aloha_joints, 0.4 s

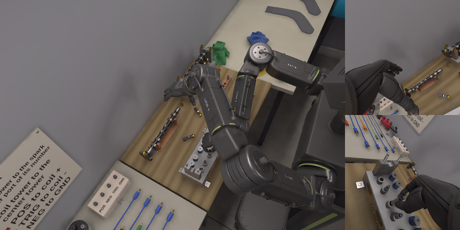R joints 103 6 -106 110 58 -67 89, 433 120 116, 0 0 -100, 90 44 0, 2, tips 13 29 104, 15 48 106, 6 38 53, -9 35 47, -18 35 43. L joints 140 24 -119 87 104 -68 57, 565 87 374, 0 0 -100, -100 0 0, 81, tips 13 10 103, 18 -89 104, 3 -90 105, -11 -90 102, -24 -88 86. Torso joints 697. Base. Camera 275 560 1108, 33 -45 -83, -88 -46 -10
[2.449, 0.424, -2.072, 1.526, 1.817, -1.186, 1.000, 1.00, 0.013, 0.010, 0.103, 0.018, -0.089, 0.104, 0.003, -0.090, 0.105, -0.011, -0.090, 0.102, -0.024, -0.088, 0.086, 1.794, 0.105, -1.842, 1.914, 1.020, -1.168, 1.545, 0.02, 0.013, 0.029, 0.104, 0.015, 0.048, 0.106, 0.006, 0.038, 0.053, -0.009, 0.035, 0.047, -0.018, 0.035, 0.043, 0.697, 0.000, 0.000, 0.000]

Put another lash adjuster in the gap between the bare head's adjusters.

[2.449, 0.424, -2.072, 1.526, 1.817, -1.186, 1.000, 1.00, 0.013, 0.010, 0.103, 0.018, -0.089, 0.104, 0.003, -0.090, 0.105, -0.011, -0.090, 0.102, -0.024, -0.088, 0.086, 1.785, 0.107, -1.857, 1.935, 0.961, -1.173, 1.584, 0.00, 0.016, 0.043, 0.099, 0.015, 0.033, 0.101, 0.006, 0.038, 0.053, -0.009, 0.036, 0.047, -0.018, 0.035, 0.042, 0.697, 0.000, 0.000, 0.000]
